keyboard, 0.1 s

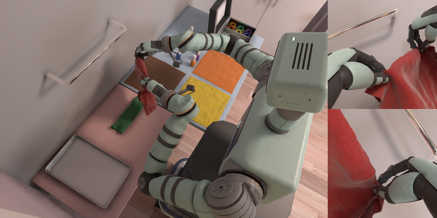R -25 694 663, -49 84 21, -87 -47 -13, 0, tips 16 44 102, 19 55 104, 4 38 104. L 19 694 513, -24 75 61, 83 49 -27, 0, tips 15 -50 101, 18 -61 105, 3 -57 104. Base. Camera 969, 9 86 51, 99 -11 0

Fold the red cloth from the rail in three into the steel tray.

R> f12 w7 i1 q2 L> d9 f12 w10 i2 l1
